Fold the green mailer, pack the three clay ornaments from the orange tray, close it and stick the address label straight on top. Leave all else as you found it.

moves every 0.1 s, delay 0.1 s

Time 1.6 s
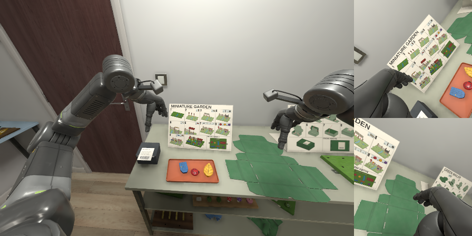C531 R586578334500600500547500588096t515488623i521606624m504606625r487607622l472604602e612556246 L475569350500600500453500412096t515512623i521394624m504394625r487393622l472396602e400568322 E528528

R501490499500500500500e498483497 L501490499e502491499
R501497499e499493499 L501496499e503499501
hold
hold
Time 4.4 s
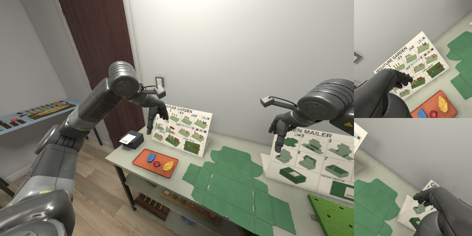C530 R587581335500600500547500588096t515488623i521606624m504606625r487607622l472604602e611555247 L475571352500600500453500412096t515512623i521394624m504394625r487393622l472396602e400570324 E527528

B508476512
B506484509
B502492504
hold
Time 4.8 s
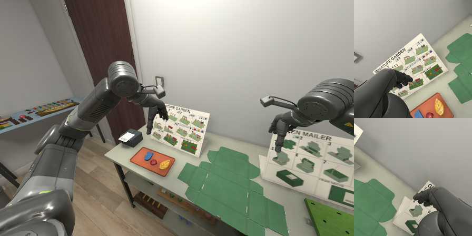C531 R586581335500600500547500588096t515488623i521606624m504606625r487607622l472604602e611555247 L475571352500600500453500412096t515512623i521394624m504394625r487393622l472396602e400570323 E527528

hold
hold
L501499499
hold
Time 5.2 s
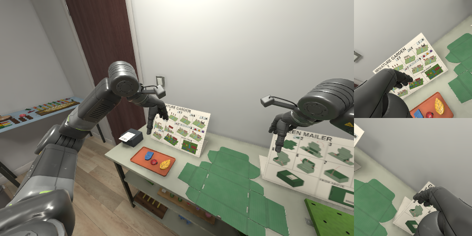C531 R587580335500600500547500588096t515488623i521606624m504606625r487607622l472604602e613555247 L476571352500600500453500412096t515512623i521394624m504394625r487393622l472396602e402570324 E528528

hold
hold
hold
hold
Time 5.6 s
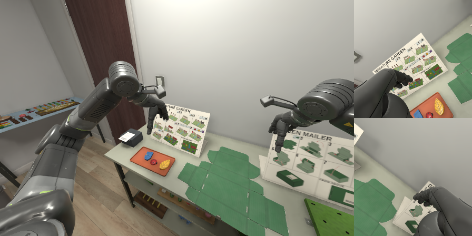C531 R587580335500600500547500588096t515488623i521606624m504606625r487607622l472604602e612555247 L475571352500600500453500412096t515512623i521394624m504394625r487393622l472396602e401570324 E527528

hold
E496504
E476524
E446553
E418581
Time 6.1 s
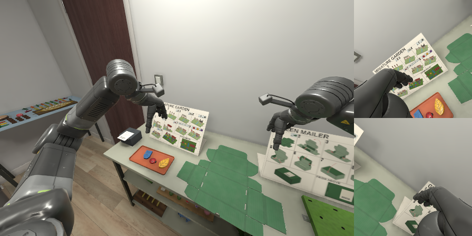C534 R581579340500600500543500590096t515488623i521606624m504606625r487607622l472604602e611554253 L469570350500600500457500410096t515512623i521394624m504394625r487393622l472396602e396569319 E525531

E406593
E416583
E444555
hold
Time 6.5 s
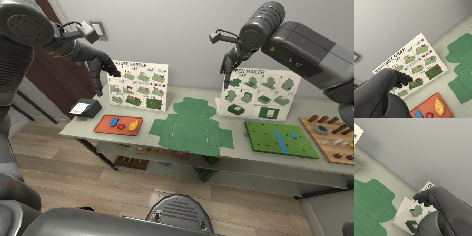C554 R535571365500600500507500600096t515488623i521606624m504606625r487607622l472604602e594546295 L426562335500600500493500400096t515512623i521394624m504394625r487393622l472396602e370560279 E504551

hold
hold
hold
hold
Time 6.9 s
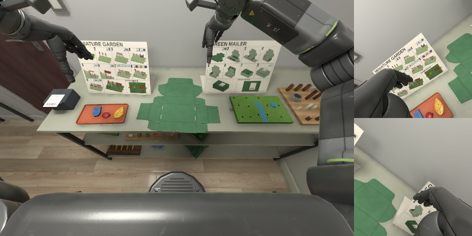C558 R526570368500600500501500600096t515488623i521606624m504606625r487607622l472604602e590545302 L420561331500600500499500400096t515512623i521394624m504394625r487393622l472396602e367559271 E500555

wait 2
Lt517491502i501493497m500497500
Lt548461497i502480490m500484497r499493498l499498499
Lt558431479i504471482m500471491r498479491l496494496
Lt536413459i505470476m500463482r497474486l492488490
Lt497423456m500471481r496474481l491486488
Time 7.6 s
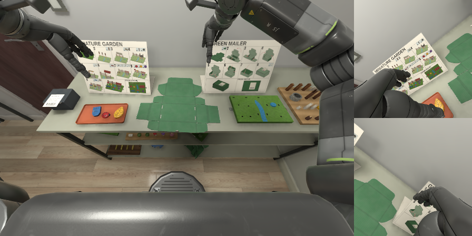C558 R526570368500600500501500600096t515488623i521606624m504606625r487607622l472604602e590545302 L420561331500600500499500400076t573461613i524370611m504370620r486378616l469392600e367559271 E500555

Lt480453472l492487487
Lm501494493r498491491
Lt490492495r499495495
Lt494496498l499498497
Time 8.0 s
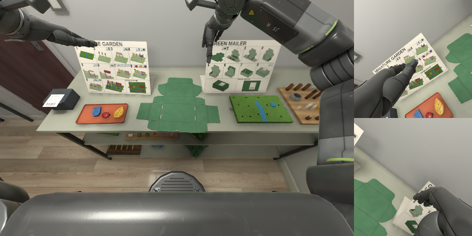C558 R526570368500600500501500600096t515488623i521606624m504606625r487607622l472604602e590545302 L420561331500600500499500400031t560399576i526360601m504347603r483357599l461378587e367559271 E500555

Rt518509502i501507497m500503500r500501500 Lr500499499l500499499
Rt548539497i502520490m500516497r499508497l499502499 Ll500500499
Rt558569479i504529482m500529491r498521491l496506496
Rt535587459i505530476m500537482r497525486l492512490 Ll500499499
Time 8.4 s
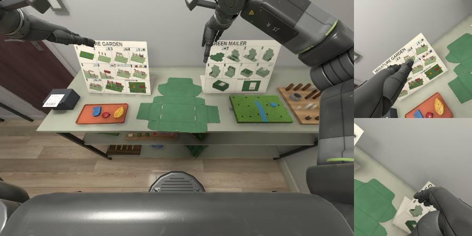C558 R526570368500600500501500600092t551511624i522618619m504617624r487612620l471606602e590545302 L420561331500600500499500400028t556396575i526360601m505347602r482355597l460378587e367559271 E500555

Rt497577456m501529481r496526482l491514488 Ll500499499
Rt481547471l492513487
Rt482522487m500506493r498509491
Rt491508495r499504495
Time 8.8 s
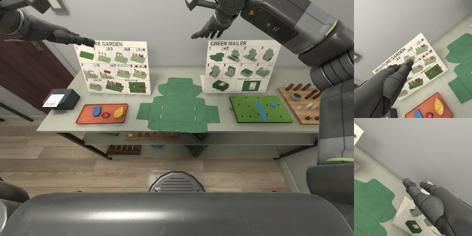C558 R526570368500600500501500600032t564599577i526640601m505652604r483642601l461620589e590545302 L420561331500600500499500400028t556396575i526360601m505347602r482355597l460377586e367559271 E500555

Rt494503499l499502497
R499501498500500502500l500500499
R493505497498500505500t498501500
R484511495496500511500l500502497
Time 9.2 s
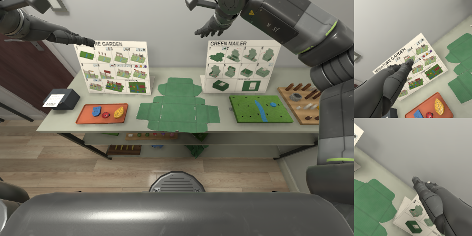C558 R525570368498600500501500600028t556604575i527640601m504653602r482645597l460621588e590546302 L420561331500600500499500400028t556396575i526360601m505347602r482355597l460377585e367559271 E500555

R475516492494501517500e501514501
R467520487490502523500e501516501
R460521483487503528500t501500500e502521500
R455519479483505533500i500503496e501526500
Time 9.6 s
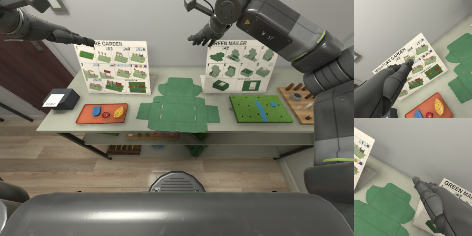C558 R512577364471595489501512599028t556604574i527640601m504653602r482645597l461621588e590552302 L420560331500600500499500400028t556396575i526360601m505347602r482355597l460377585e367559271 E500555

R451516474477508538500t499500500e502533498
R450509472472511542500e501537497
R454501474467513545500e501539495
R460493477460516547500e501542492 Li500497496
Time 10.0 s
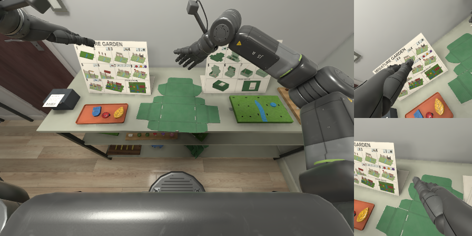C558 R489582353424557469497545589028t555604574i526640601m504653602r482645597l461621588e590567301 L420561331500600500499500400028t556396575i526360601m505347602r482355597l460377585e367559271 E500555

R467486482452519548500e500544489
R476482490446520548500e499544486
R488483499441520548500e498545483
R501490510436520548500e498546479
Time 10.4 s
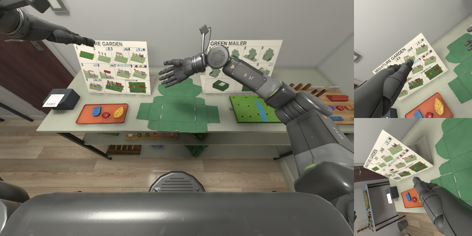C558 R475573348405473484469584544028t555604574i526640601m504653602r482645597l461621588e589585296 L420561331500600500499500400028t556396575i526360601m505347602r482355597l460377585e367559271 E500555

R511501518432519547500e497545477
R518514523431517546500
R522529523429516545500
R524544520430515544500
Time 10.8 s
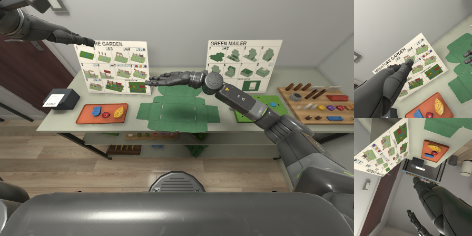C558 R481574359447439559418555482028t555604574i526640601m504653602r482645597l461621588e588603286 L420561331500600500499500400028t556396575i526360601m505347602r482355597l460377585e367559272 E500555

R524558513432515543500
R523569504434516541500
R520573494437516538500e494527469
R517576484441516535500e495522471
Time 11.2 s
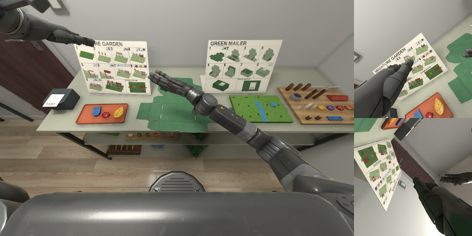C558 R492603365487504599404475488028t555604574i526640601m504653602r482645597l461621588e584617273 L420561331500600500499500400028t556396575i526360601m505347602r482355597l460377585e367559272 E500555

R513573475445517532500e495520471
R510568468450517528500e494518472
R506558465457515522500e495515475
R504550464463514518500e496512478
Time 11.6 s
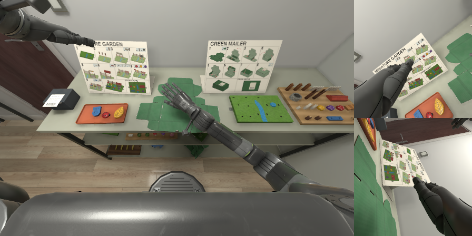C558 R497636353491570571427447544028t555604574i526640601m504653602r482645597l461621587e582624261 L420561331500600500499500400028t556396575i526360601m505347602r482355597l460377585e367559272 E500555

R502540467469513515500e496509481
R501530471475510512500
R501521477481507508500
R501513485487505504500
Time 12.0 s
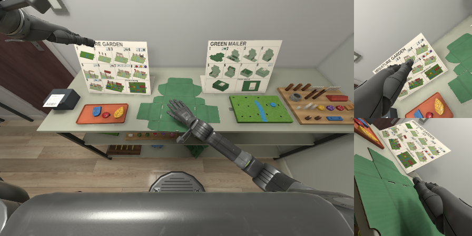C558 R497653338483591538448459575028t555604574i526640601m504653602r482645597l461621587e581628254 L420561331500600500499500400028t556396575i526360601m505347602r482355597l460377585e367559272 E500555

R501505493494503502500
R501501498
hold
hold
